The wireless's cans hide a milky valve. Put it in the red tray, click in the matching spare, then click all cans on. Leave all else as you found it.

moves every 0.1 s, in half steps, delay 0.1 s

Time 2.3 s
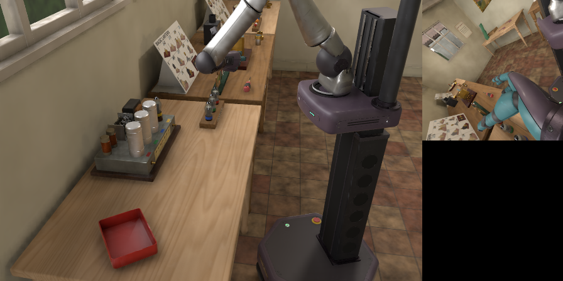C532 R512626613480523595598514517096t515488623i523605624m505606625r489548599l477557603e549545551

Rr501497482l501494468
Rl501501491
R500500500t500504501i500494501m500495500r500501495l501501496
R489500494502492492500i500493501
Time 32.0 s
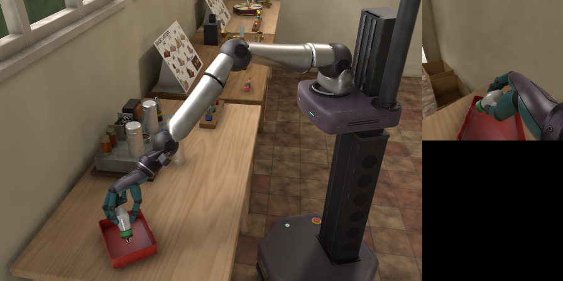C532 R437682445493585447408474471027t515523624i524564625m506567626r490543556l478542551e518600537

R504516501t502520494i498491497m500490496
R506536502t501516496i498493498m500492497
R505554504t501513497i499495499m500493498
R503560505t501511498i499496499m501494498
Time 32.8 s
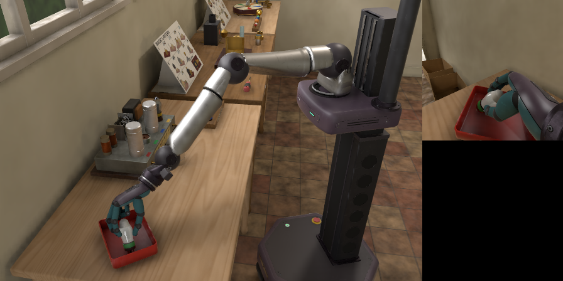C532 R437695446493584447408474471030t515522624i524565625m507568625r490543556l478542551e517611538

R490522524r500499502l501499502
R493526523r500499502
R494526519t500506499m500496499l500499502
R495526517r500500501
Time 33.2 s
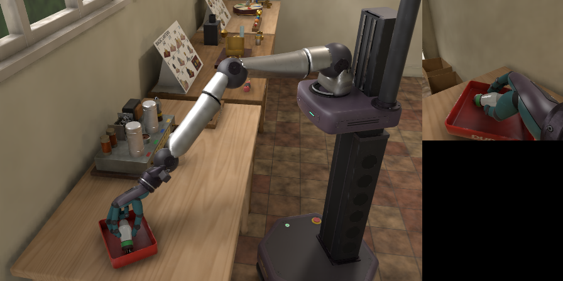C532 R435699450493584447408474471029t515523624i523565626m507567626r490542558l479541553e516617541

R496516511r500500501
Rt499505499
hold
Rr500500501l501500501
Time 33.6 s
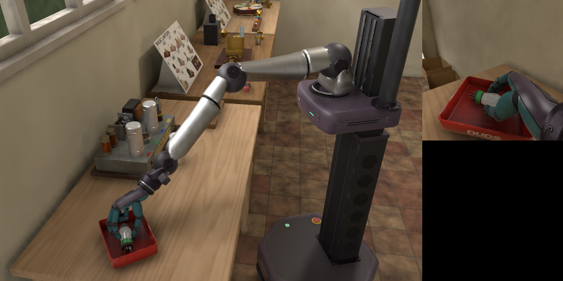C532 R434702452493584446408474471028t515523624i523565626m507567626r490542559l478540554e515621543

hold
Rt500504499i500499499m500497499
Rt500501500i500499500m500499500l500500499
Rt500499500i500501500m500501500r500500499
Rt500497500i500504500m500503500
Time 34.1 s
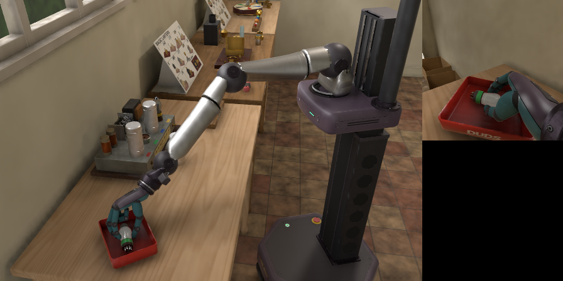C532 R434702452493584446408474471029t515522624i523565625m507568626r490542560l479540554e515621543

Rt500495500i500506500m500505500
Rt500484500i500519500m500517499r500500502l500500502
Rt500487500i500519500m500517499
hold
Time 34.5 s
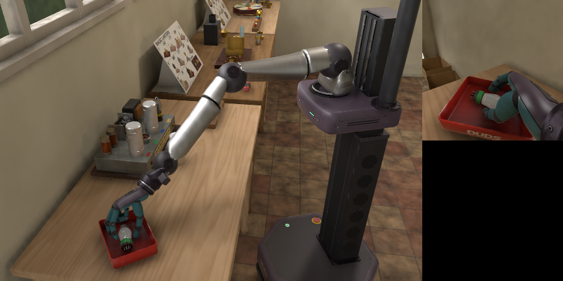C532 R434702452493584447408474471050t515512625i523577626m507578626r490542560l478540554e515621543

Rm499505500r500500502l500500502
hold
Rr500500502
Rr500500502l500500502
hold
R501496503
Rr500499501
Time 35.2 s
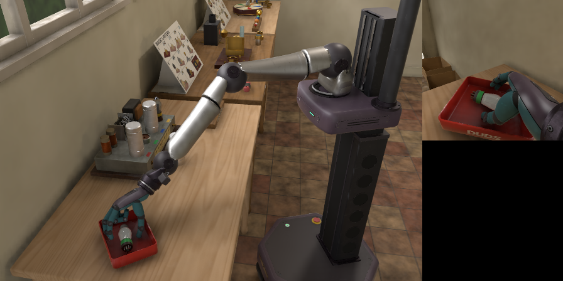C532 R434702452493584447408474471066t515507624i523587625m506587625r490542564l478540558e515621543

R501492503l501499501
R503488503r500499501
R503472503r500499501
R503454503
R503440505502500501500
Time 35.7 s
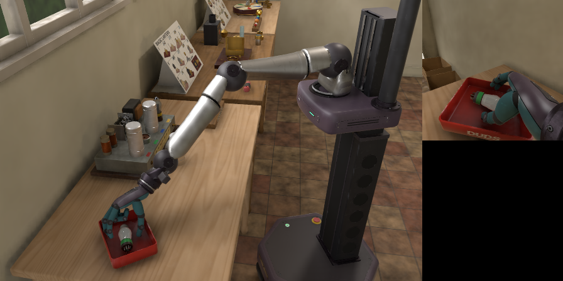C532 R434701452493584446408474471066t515507624i523587625m506587625r490541565l479539559e515619544

R506434513
R515436538504502501500
R524440569504506501500
R533448599506508502500
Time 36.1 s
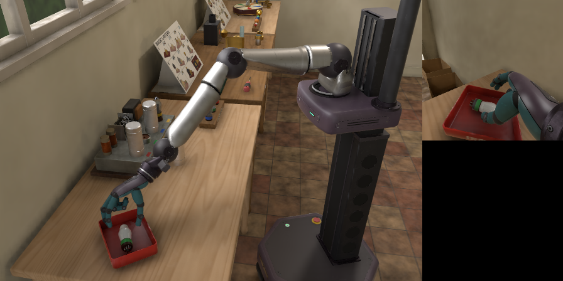C532 R435690454492585447408474472066t515507624i523587625m506587625r490540566l479539559e515607544

R539456615508510501500
R543464623510510501500
R544468623510510501500
R544470623510510501500
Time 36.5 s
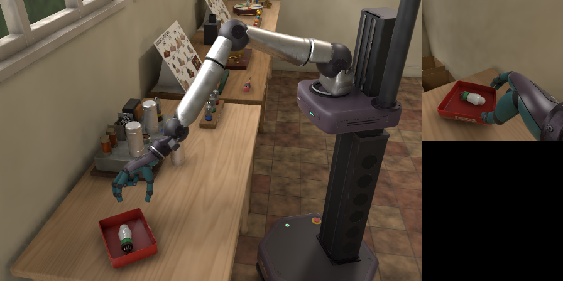C532 R441682472488587452407474476066t515507624i523587625m506587625r490540566l479539559e518587554

R544472625510510501500
R544474625510510501500
R544478625510512501500
R544480625510512501500
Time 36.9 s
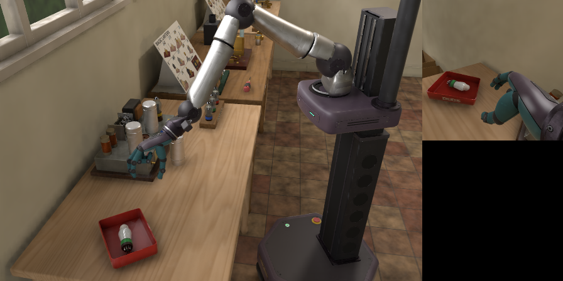C532 R448678494484589458405474480066t515507624i523587625m506587625r490540566l479539559e524573564

R544480623510512501500
R546480626512512502500
R544482625512512502500
R544482625512512502500
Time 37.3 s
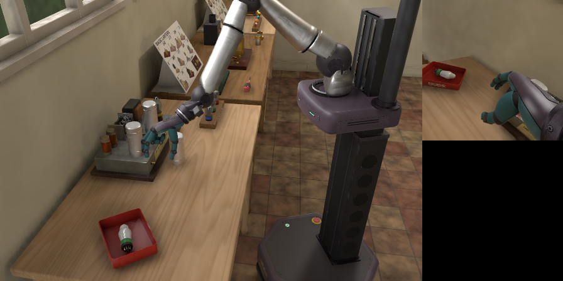C532 R456674516480591465404474486066t515507624i523587625m506587625r490540566l479539559e531563572

R544484625512514502500
R546484626512514502500
R544486623512514502500
R544486623512512502500
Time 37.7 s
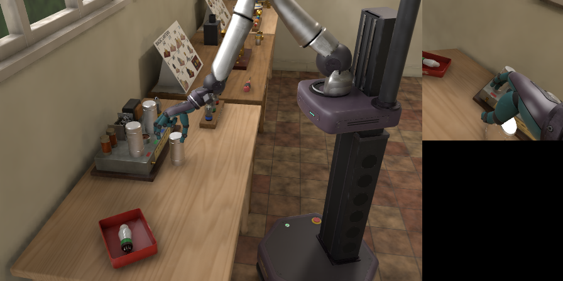C532 R463672538476593473404473492066t515507624i523587625m506587625r490540566l479539559e540556580

R544486625510514501500
R544486625510514501500
R544488623512514502500
R544488623512512502500
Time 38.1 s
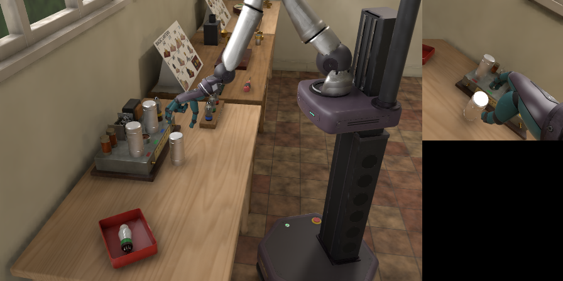C532 R470669560474595481404473498066t515507624i523587625m506587625r490540566l479539559e548550587

R544490623512512502500
R544490625510512503500
R544492625510514503500
R544492625510514501500
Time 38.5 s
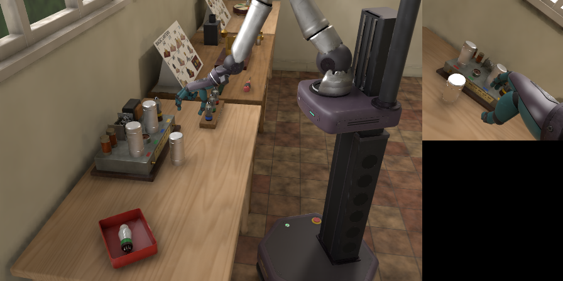C532 R478668582471595490404471504066t515507624i523587625m506587625r490540566l479539559e557547594

R544492625512512502500
R544494623512512502500
R544496623510512503500
R544498623510512503500
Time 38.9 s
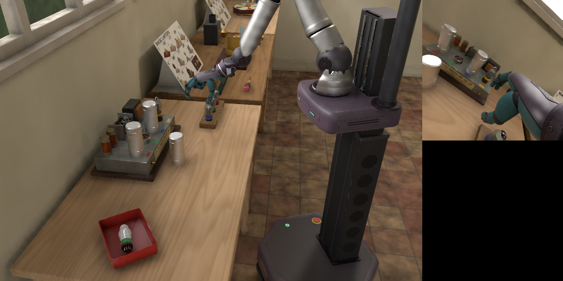C532 R485666604469595499405470509066t515507624i523587625m506587625r490540566l479539559e565546600

R546498626510510501500
R544500625510510501500
R543504623508510501500
R539510609506508502500
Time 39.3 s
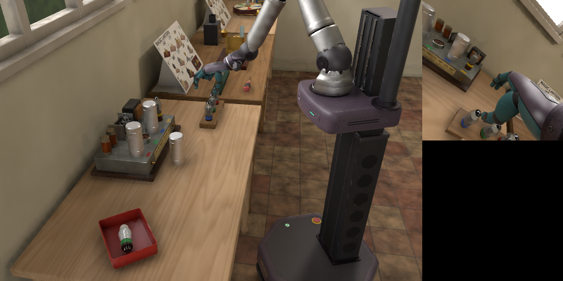C532 R493666626468595506406468513066t515507624i523587625m506587625r490540566l479539559e571548607

R533516588506508502500
R522526555
R510532526
R504524508
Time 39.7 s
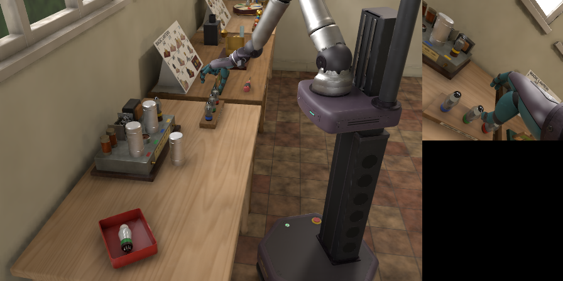C532 R498669643468594511407467517066t515507624i523587625m506587625r490540566l479539559e575551614

R502512501
hold
hold
hold
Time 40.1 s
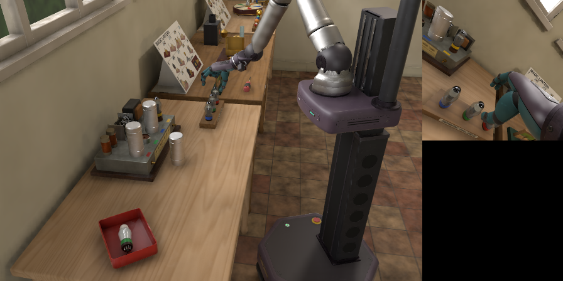C532 R499672644468594511407467517066t515507624i523587625m506587625r490540566l479539559e574554616

hold
hold
R502500494
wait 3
R499516497t500504500i501496500m500496500
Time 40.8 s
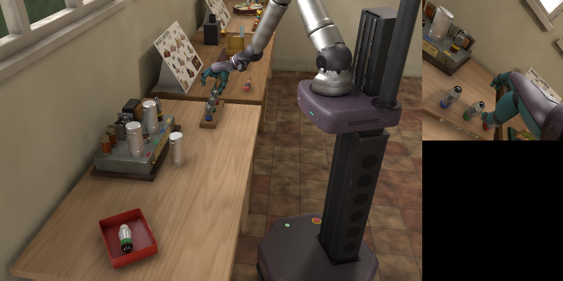C532 R499673644468594511407467517066t515507624i523587625m506587625r490540566l479539559e573554616

R497538497t500505500i501495500m500495500
R496562499t500505500i500495500m500495500
R498574499t500505500i500495500m500495500
R500568500t500504500i500495500m500495500
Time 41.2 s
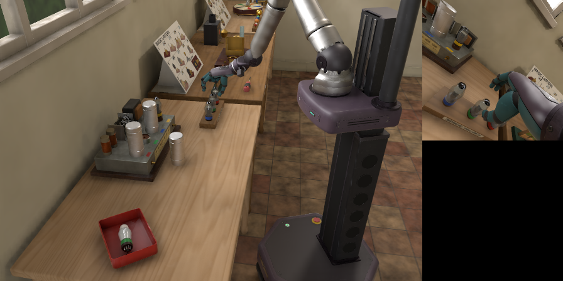C532 R498680643468594511407467517056t515511624i524582625m506582625r490540566l479539559e570558619

R501552498t500504500i500495500m500495500
R501528498t500504500i500495500m500495500
Rt500504500i500495500m500495500
R503502499t500504500i500495500m500495500
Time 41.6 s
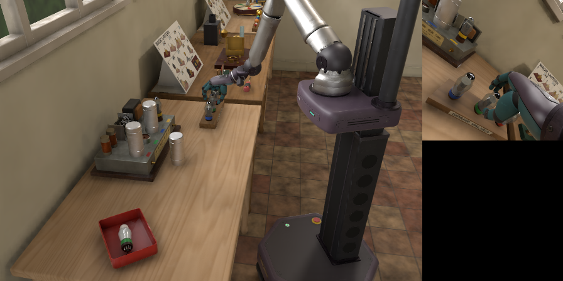C532 R498688643468594511407467517045t515516624i524576625m506576626r490540566l479539559e566566623

Rt500504500i500495500m500495500
Rt500504500i500495500m500495500
Rt500504500i500495500m500495500
Rt500504500i500495500m500495500
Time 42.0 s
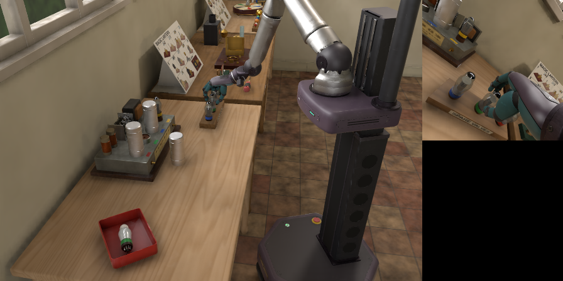C532 R498689643468594511407467517035t515520624i524570625m506570626r490540566l479539559e566566623

Rt500501500i500495500m500499500
Rt500499500i500495500
Rt500502500i500499500m500498499
Rt501518496i499494498m500491497r500500499l500500499
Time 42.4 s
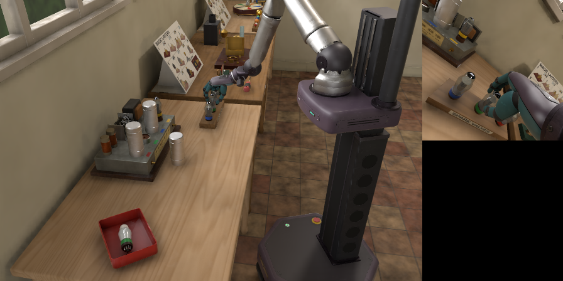C532 R498689643468594511407467517032t515520625i524565626m506569626r490540566l479539559e566566623

Rt503531491i498489496m500485495r500500497l500500497
Rt503531490i498487495m500485494l501500497
Rt502530490i498486496m499484494r500500497
Rt502530489i498486495m499483493r500500497l501501498
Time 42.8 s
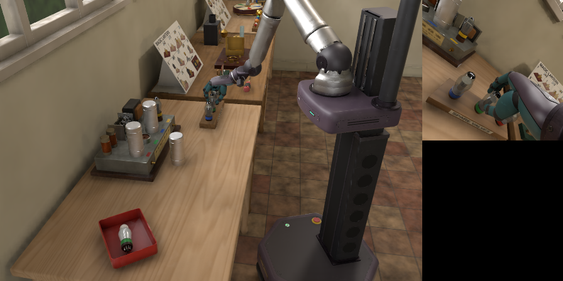C532 R498689643468594511407467517027t516524624i524564625m506568625r490540563l479539557e566566623

Rt502531489l500500498
Rt503531489i497485495m500482493r500500497l500500498
R503496499t503532488r500500497l500500498
R503482499t503533488m500481492l500501498
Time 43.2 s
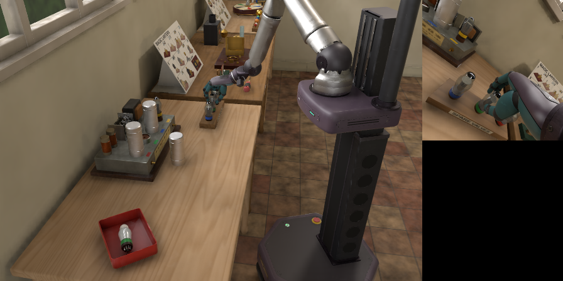C532 R498689643468594511407467517027t515524624i524564625m506568626r490540560l479539554e566566623

R501462498t503534487i498484494r500501498l500501498
R499438496t503535487r500501498l500501498
R497420489t503535486m499480492
R490402474t503536485i497484494m499480491r499501499l500501499
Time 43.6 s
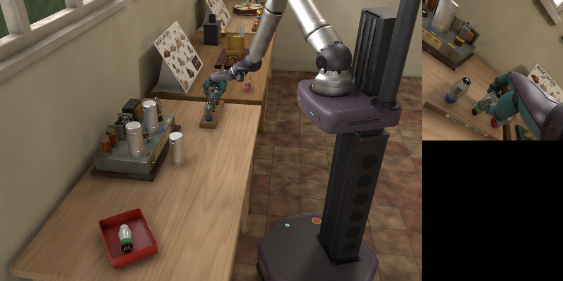C532 R498682643468594511407467517027t515524624i525563625m506568626r491541557l479541552e568562621

R477390453
R465390432t504537485i496483494m499479491r499501499
R456400415t504538485r500502499
R450414402t504538484i497482493m500478490
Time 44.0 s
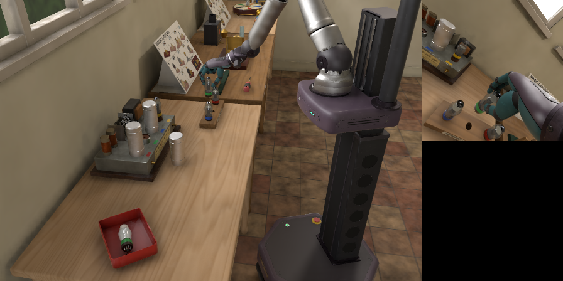C532 R493664635468594511407466517026t515525624i524564625m505568626r490542556l478542551e572549609

R444428394500498500500t504539484
R439440390
R435450387
R434460384
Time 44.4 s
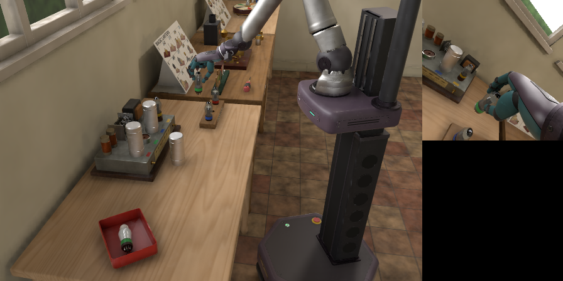C532 R483652617468594511407467516026t515524624i525563625m508568625r490543556l478542551e572540594

R430468383
R428476383
R426482384
R423490385
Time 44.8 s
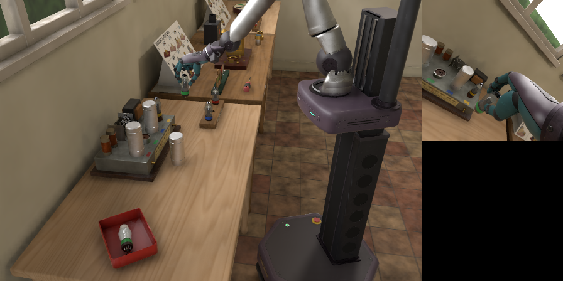C532 R470646597468594511407467516026t515524624i525563625m508567625r490543556l478542551e566537579

R421498386
R418508390
R415516393
R412530400
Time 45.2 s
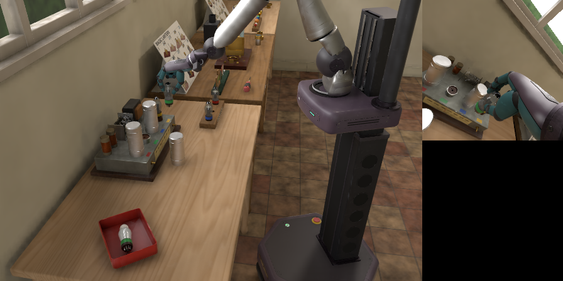C532 R456647577468594511407467516026t515524624i525563625m508567625r490543556l478542551e557539563

R408542412t505540483
R412556434
R420564455
R444560478
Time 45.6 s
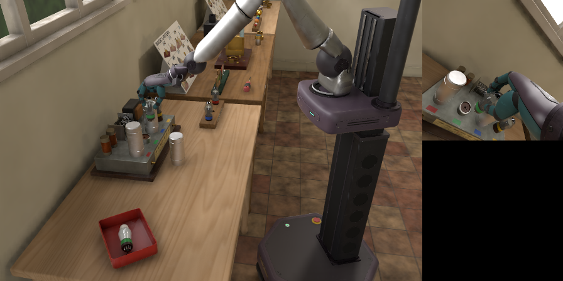C532 R440655563469594511407467516026t516524624i525563625m508567625r490543556l478542551e544549548

R468548494
R489528501
R497512503
hold
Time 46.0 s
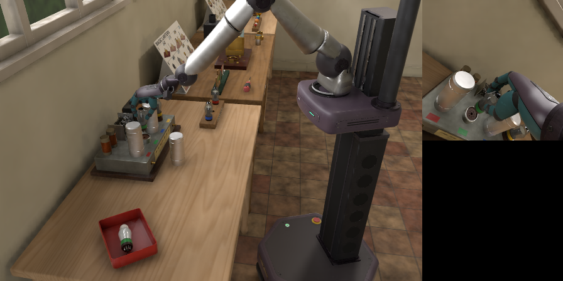C532 R434663561468594511407467516026t516524624i525563625m508567625r490543556l478542551e536558544

hold
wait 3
R503498503
R503498505t506540483
hold
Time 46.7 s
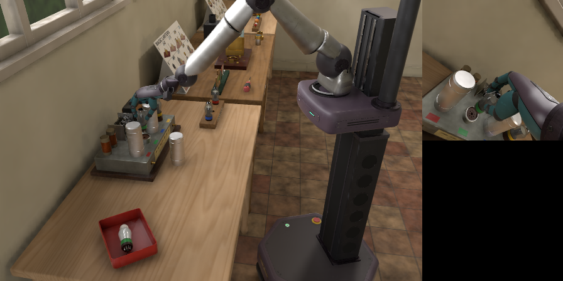C532 R434663561468594511407467516026t516524624i525563625m508567625r490543556l478542551e536558545

hold
hold
R502512501499500497500
R502526501499500496500
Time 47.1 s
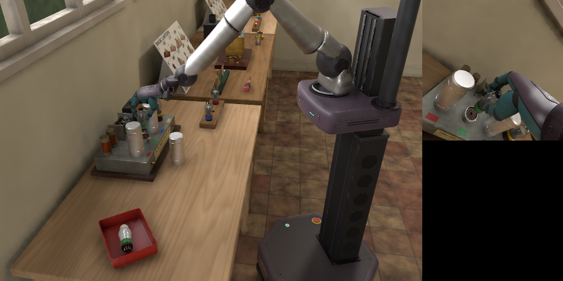C532 R434663561468594511407467516026t517524624i525563625m508567625r490543556l478542551e536558545

R502534501
R502530501
R502524501
R502518501
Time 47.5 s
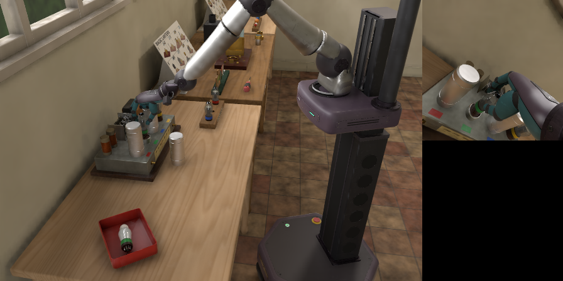C532 R434669561470595511406469516026t517524624i525563625m508567625r490543556l478542551e533561545

R502512501
hold
hold
hold
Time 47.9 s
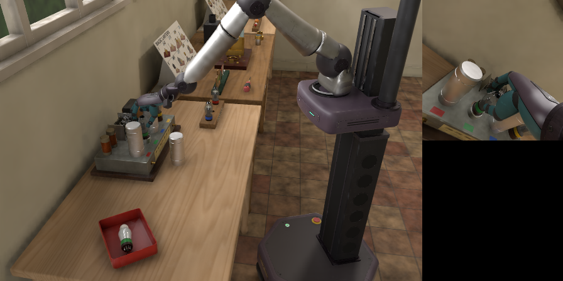C532 R434671561470595511406469516026t517524624i525563625m508567625r490543556l478542551e532563546

R502506501
R502514501
R502522501
R504524501
R506528502
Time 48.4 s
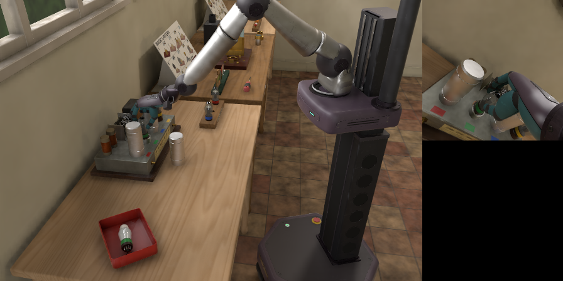C532 R434672561470595511407468516026t517524624i525563625m508567625r490543556l478542551e531564546

R506532502
R504532501t503539483m497479491
R504530501
R504530501
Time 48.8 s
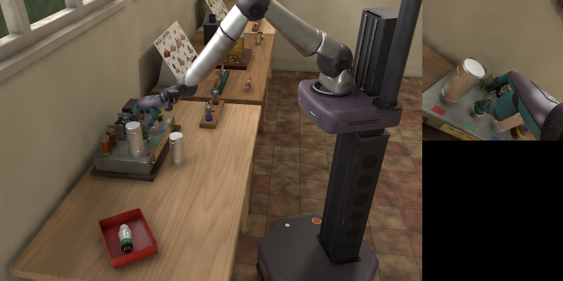C532 R434673561469594511407467516026t516525624i525564625m507568625r490543556l478542551e531565546

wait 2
R503520503t502520494i498491497m500488496
R501512503t500499500i500499500m500499500
R501506503t500498500i500502500m500502500
R501500503t500496500i500504500m500504500
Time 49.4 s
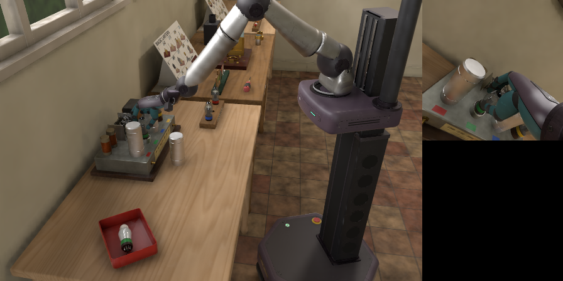C532 R434673561469594511407468516027t515525624i525564625m505570625r490543556l478542551e531565546

R503492503t500491500i500511500m500509500r500499502l500499501
R503484503t500478500i501525500m500522499r500497503l500499504
R504468501t500472500i499529500m501525500r500499505l500499503
R504454499t500481500i498521500m501517500r500499503l501499505
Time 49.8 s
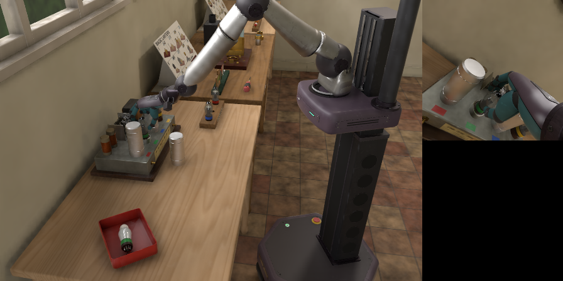C532 R434673561470595511406469516049t515515624i526576625m505580626r490542558l478541552e531564546

R513440498t500492500i498509500r500500502l500500503
R527440496498498499500r500501504l500500503
R558448489497492501500r500500504l500500502
R590464482497488503500
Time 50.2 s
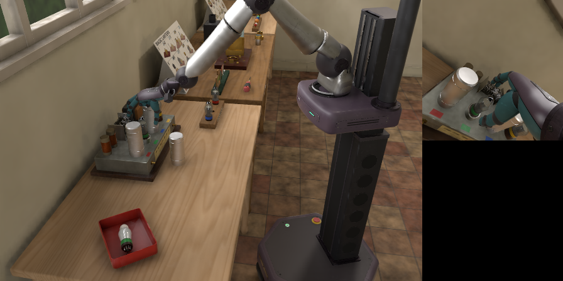C532 R436664560470595511406469516086t515496624i524597626m506597626r490541562l478540557e536558545

R615488474494484504500
R624512468494484504500r500499501l501500501
R613532469494484504500r500499501e518480548
R593544473495486503500e499498535
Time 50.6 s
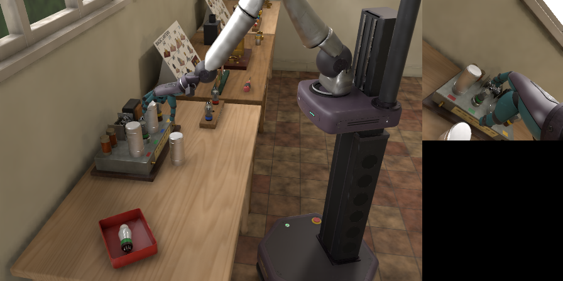C532 R453660556467594506406467509086t515496624i524597626m506597626r490541565l478540558e545548553

R558546483r500500501l500499501e482514524
R530544493
R511530497
hold
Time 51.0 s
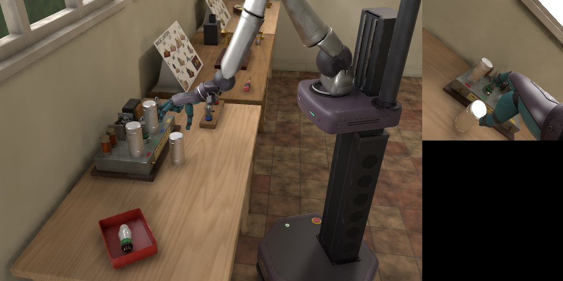C532 R465668552465594502406465504086t515496624i524597626m506597626r490540566l479539560e544549557

hold
hold
hold
R499518502t500505500i500496500m500496500
R499540502
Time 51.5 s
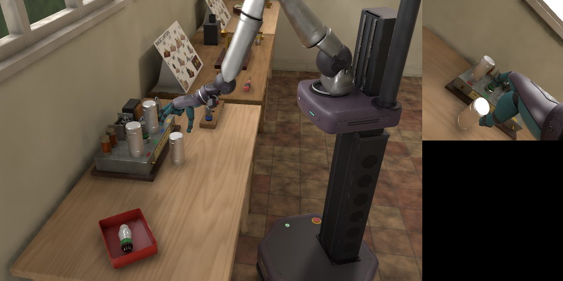C532 R465670552466594502406466504086t515496624i524597626m506597626r490540566l478539560e542550557

R499566502t500505500i500496500m500496500
R499578502t500505500i500496500m500496500
R502572501t500505500m500496500
R502556501t500505500i500496500m500496500
